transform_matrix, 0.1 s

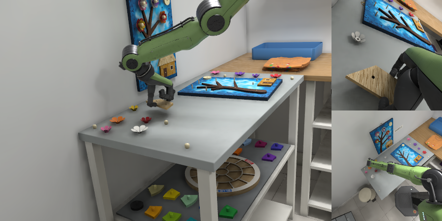R 407 -481 29, 0 0 -100, -96 -29 0, 27, tips 16 18 107, 16 76 108, 7 44 65, -10 41 57. Base. Camera 706 580 379, -27 -91 -32, -95 31 -10
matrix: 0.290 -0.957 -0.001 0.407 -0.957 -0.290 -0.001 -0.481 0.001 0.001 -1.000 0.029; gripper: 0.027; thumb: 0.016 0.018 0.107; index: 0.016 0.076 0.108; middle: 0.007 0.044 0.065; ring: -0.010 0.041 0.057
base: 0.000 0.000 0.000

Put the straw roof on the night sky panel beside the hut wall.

matrix: 0.289 -0.957 0.002 0.407 -0.957 -0.289 0.001 -0.481 0.000 -0.002 -1.000 0.055; gripper: 0.012; thumb: 0.017 0.034 0.103; index: 0.018 0.061 0.102; middle: 0.007 0.044 0.064
